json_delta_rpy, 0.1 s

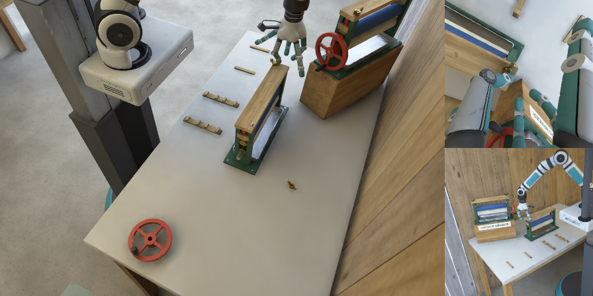R 448 365 237, 0 0 -100, 43 90 0, 41, tips 0 -28 147, 112 -36 130, 17 23 147, -17 23 146, -113 -37 129. Base. Camera 665 -556 928, -27 53 -80, 89 46 0

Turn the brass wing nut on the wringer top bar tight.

{"arm": {"position": {"x": -6.1, "y": -6.0, "z": 0.1}, "rotation": {"roll": 0.1, "pitch": 0.0, "yaw": 1.5}}}
